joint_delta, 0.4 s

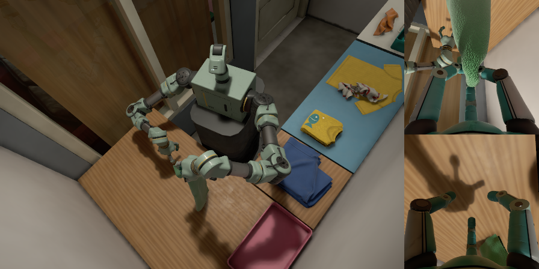R joints 60 43 -66 127 123 -133 19, 387 -192 879, 0 -1 -100, -30 95 -1, 68, tips 0 -42 147, 36 21 147, -36 21 147. L joints 107 34 -66 87 -96 106 69, 505 69 1262, 9 -61 -79, 80 52 -31, 5, tips 0 10 147, 12 -8 144, -5 -6 147. Torso joints 361. Base. Camera 674 439 2204, -32 -35 -88, -50 85 -16

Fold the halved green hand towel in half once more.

R500500500500500500500501t500500500i500500500m500500500 L482575470559490524455524t500472481i471518477m531521469 B500500500
